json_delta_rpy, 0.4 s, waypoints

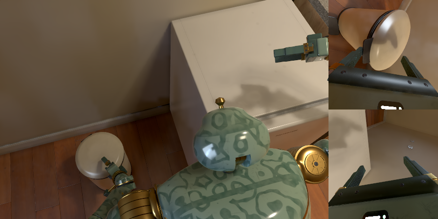R 472 -262 1058, 35 85 -38, -32 50 81, 110. L 482 365 402, 64 32 -70, 63 31 71, 109. Camera 75 193 1707, 44 -11 -89, -27 -96 -1

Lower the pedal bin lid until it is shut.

{"right": {"position": {"x": 0.2, "y": 0.1, "z": -0.1}}, "left": {"position": {"x": 1.3, "y": 1.1, "z": -19.9}, "rotation": {"roll": 0.0, "pitch": 0.1, "yaw": -0.1}}}
